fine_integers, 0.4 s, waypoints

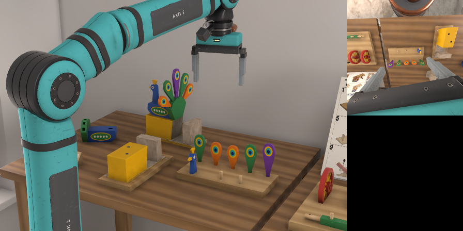R 556 -205 327, 0 0 -100, 0 100 0, 110. Base. Camera -854 -572 745, 89 31 -34, 32 -95 -1
55629,-20528,32688,4,-31408,1,11000,0,0,0

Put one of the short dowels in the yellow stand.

55672,-20658,32642,5,-31402,-13,11000,106,2342,-123
